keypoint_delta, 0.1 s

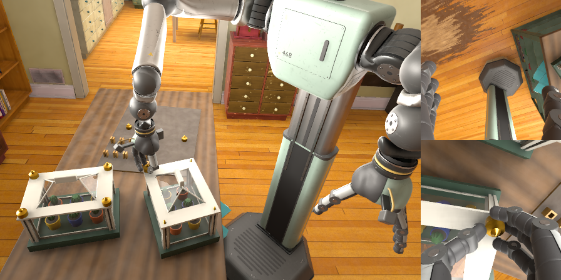R -159 680 715, -1 100 3, -60 -3 80, 20, tips 0 -14 143, 23 8 143, 0 23 147, -23 8 143. L 321 469 365, 1 100 0, -91 0 41, 126, tips 0 76 145, 23 -74 147, 0 -74 147, -23 -74 147. Base. Camera 847, 4 61 79, 100 -6 0

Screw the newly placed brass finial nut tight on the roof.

R499500497487500514516499497t500513495i500499500m500482495r500499500 L500500500 B500500500
